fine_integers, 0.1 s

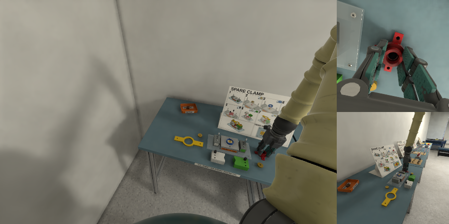R 337 -724 31, 1 -1 -100, -65 -76 0, 30. Base. Camera 129 -34 698, 72 -30 -63, -39 -92 0
33733,-72368,3150,29411,-10870,164,3027,0,0,0

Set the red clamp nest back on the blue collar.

33750,-72439,3579,29415,-10884,160,2459,-15,0,-3
